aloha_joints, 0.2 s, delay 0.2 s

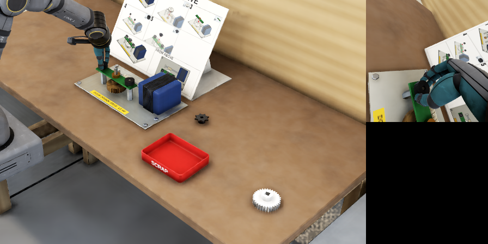R joints 17 20 19 112 40 27 -74, 507 71 79, 0 -1 -100, 77 64 -1, 23, tips 12 22 104, 20 57 106, 5 57 105. Torso joints 535. Base. Camera -460 -1306 1058, 56 58 -58, 73 -68 2
[0.305, 0.343, 0.326, 1.946, 0.694, 0.465, -1.283, 0.28, 0.012, 0.022, 0.104, 0.020, 0.057, 0.106, 0.005, 0.057, 0.105, 0.535, 0.000, 0.000, 0.000]

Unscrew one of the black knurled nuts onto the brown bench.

[0.360, 0.728, 0.431, 1.390, 0.379, 1.223, -1.911, 0.10, 0.013, 0.038, 0.099, 0.019, 0.048, 0.103, 0.005, 0.051, 0.103, 0.535, 0.000, 0.000, 0.000]
